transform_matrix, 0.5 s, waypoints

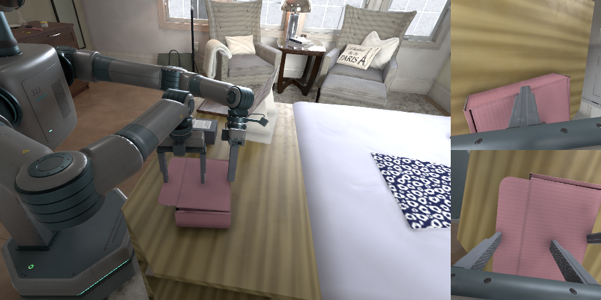R 561 -165 92, 1 0 -100, 100 -3 1, 106. L 711 -143 80, -7 -43 -90, 0 -90 43, 0. Base. Camera 657 -763 641, 4 81 -59, 100 -2 4
right matrix: 0.027 1.000 0.014 0.561 1.000 -0.027 -0.004 -0.165 -0.004 0.014 -1.000 0.092; gripper: 0.106
left matrix: 0.997 0.003 -0.071 0.711 -0.028 -0.904 -0.427 -0.143 -0.065 0.428 -0.902 0.080; gripper: 0.000
base: 0.000 0.000 0.000

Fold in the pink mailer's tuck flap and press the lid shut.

right matrix: 0.028 0.945 0.325 0.568 1.000 -0.028 -0.004 -0.166 0.005 0.325 -0.946 0.070
left matrix: 0.998 0.002 -0.069 0.711 -0.027 -0.907 -0.420 -0.144 -0.064 0.421 -0.905 0.070
